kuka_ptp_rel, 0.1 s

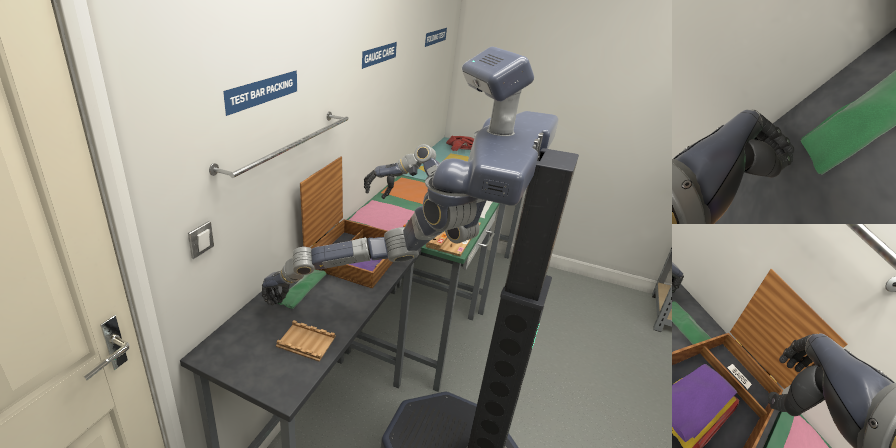R joints 25 17 1 112 36 -86 -35, 498 -266 1078, 29 10 -95, 89 33 31, 50, tips 15 14 124, 21 79 126, 4 79 125, -13 79 122, -28 81 109. L joints -32 43 78 61 -17 -45 -44, 613 224 846, 3 0 -100, -100 2 -3, 0, tips 15 -41 123, 22 -51 125, 4 -49 125, -12 -51 122, -28 -53 109. Torso joints 707. Base. Camera -185 1228 1831, 44 -76 -48, -86 -50 1

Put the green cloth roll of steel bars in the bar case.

R: PTP_REL {A1 -0.79, A2 -0.29, A3 -0.47, A4 0.34, A5 -0.74, A6 0.58, A7 0.86}
R: GRIP(51.0)
R: SET_thumb({thumb_x -0.1, thumb_y -1.4, thumb_z 0.0})
R: SET_index({index_x 0.0, index_y 1.4, index_z 0.0})
R: SET_middle({middle_x 0.0, middle_y 1.6, middle_z 0.0})
R: SET_ring({ring_x 0.0, ring_y 1.1, ring_z 0.0})
L: SET_thumb({thumb_x 0.9, thumb_y -0.7, thumb_z 1.3})
L: SET_middle({middle_x 0.0, middle_y -1.2, middle_z 0.0})
